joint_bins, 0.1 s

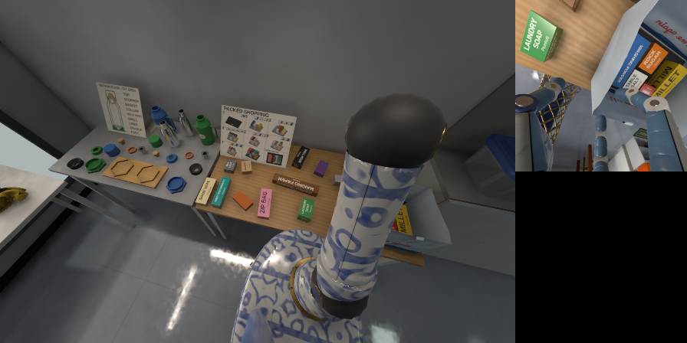R joints -31 23 -57 130 20 36 53, 373 -144 222, -1 -14 -99, -5 -99 14, 70, tips 0 -66 147, 27 16 147, -28 16 147. Torso joints 574. Base. Camera 9 169 847, 55 14 -82, 26 -97 0

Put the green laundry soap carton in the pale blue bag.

120 127 133 131 120 124 121 127 128 128 128 128 128 128 128 128 128 128 128 128 128
